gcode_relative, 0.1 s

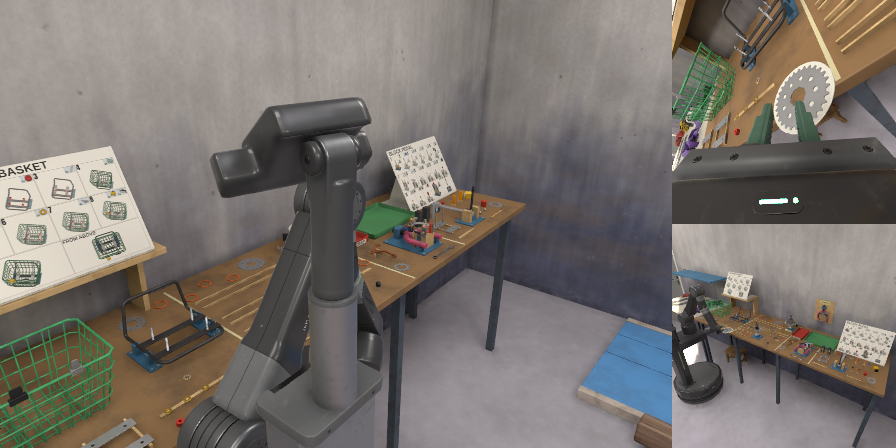R 257 -303 56, 88 28 -39, -6 -74 -67, 26. Base. Camera -473 342 812, 60 -70 -38, -76 -65 -1

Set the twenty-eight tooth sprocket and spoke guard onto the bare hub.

G91 G1 X-7.7 Y2.3 Z-4.7 A6.0 B-1.3 C-5.6 S26.4
